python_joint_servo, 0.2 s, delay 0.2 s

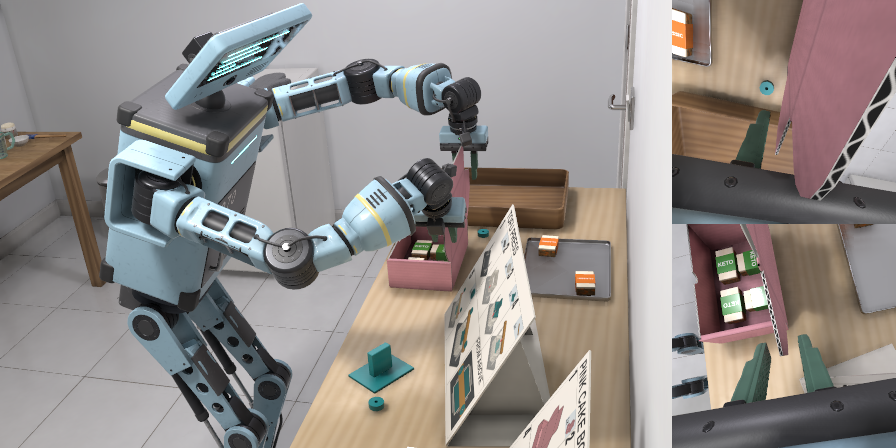R joints 91 19 -51 69 -97 89 -46, 611 -72 172, 3 53 -85, 100 -5 1, 30. L joints 121 25 -100 61 -83 92 -58, 627 227 192, 1 8 -100, -100 5 -1, 30. Torso joints 456. Base. Camera 848 -1614 974, -27 86 -43, 96 25 -11
right.servo_j([1.587, 0.335, -0.898, 1.200, -1.694, 1.547, -0.802])
right.gripper.move(0.030)
left.servo_j([2.106, 0.428, -1.743, 1.060, -1.453, 1.606, -1.009])
left.gripper.move(0.030)
torso.move(0.456)
base.move(0.000, 0.000, 0.000)

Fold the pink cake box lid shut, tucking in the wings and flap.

right.servo_j([1.586, 0.333, -0.899, 1.199, -1.696, 1.544, -0.802])
right.gripper.move(0.000)
left.servo_j([2.104, 0.428, -1.742, 1.059, -1.455, 1.604, -1.009])
left.gripper.move(0.000)
